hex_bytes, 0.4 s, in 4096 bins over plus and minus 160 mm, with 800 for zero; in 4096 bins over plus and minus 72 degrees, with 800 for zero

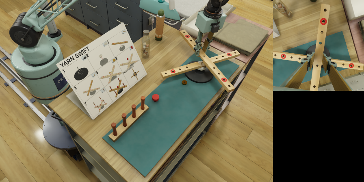R 371 835 947, 0 100 0, 93 0 36, 35. Base. Camera 995, 0 79 62, 100 0 0

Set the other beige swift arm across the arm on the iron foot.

800802869800800800DB4800800800
